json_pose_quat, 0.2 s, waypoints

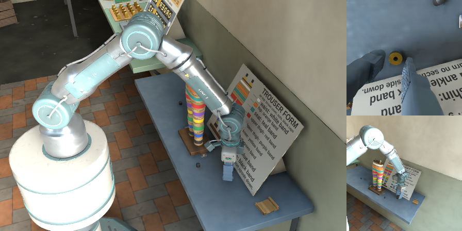R 538 -278 36, 7 10 -99, 57 81 12, 34. Base. Camera -8 -1138 1041, 29 74 -60, 92 -39 -4
{"arm": {"position": [0.538, -0.278, 0.036], "rotation": [0.020, 0.302, 0.951, 0.058], "gripper": 0.034}, "base": [0.000, 0.000, 0.000]}

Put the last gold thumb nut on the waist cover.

{"arm": {"position": [0.538, -0.277, 0.013], "rotation": [0.019, 0.302, 0.951, 0.058]}, "base": [0.000, -0.001, 0.000]}
